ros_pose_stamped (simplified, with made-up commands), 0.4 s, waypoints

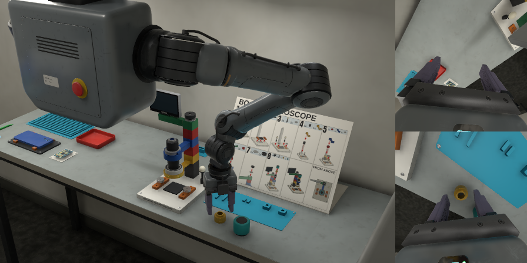R 271 -207 42, 1 0 -100, 70 -71 1, 58. L 454 276 237, 0 0 -100, -83 -56 0, 94. Base. Camera -789 -844 914, 74 50 -44, 55 -83 -2
right_pose: {position: {x: 0.2707, y: -0.2071, z: 0.0423}, orientation: {x: 0.925, y: 0.379, z: 0.004, w: 0.002}}
right_gripper: {position: 0.0578}
left_pose: {position: {x: 0.4544, y: 0.2759, z: 0.2372}, orientation: {x: 0.882, y: -0.472, z: 0.000, w: 0.001}}
left_gripper: {position: 0.0936}
base: {forward: 0.0000, left: 0.0000, turn_left: 0.000}

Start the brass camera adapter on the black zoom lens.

right_pose: {position: {x: 0.2705, y: -0.2068, z: 0.0113}, orientation: {x: 0.926, y: 0.379, z: 0.004, w: 0.001}}
left_pose: {position: {x: 0.4542, y: 0.2760, z: 0.2371}, orientation: {x: 0.882, y: -0.472, z: 0.000, w: 0.001}}
base: {forward: 0.0001, left: 0.0000, turn_left: 0.000}
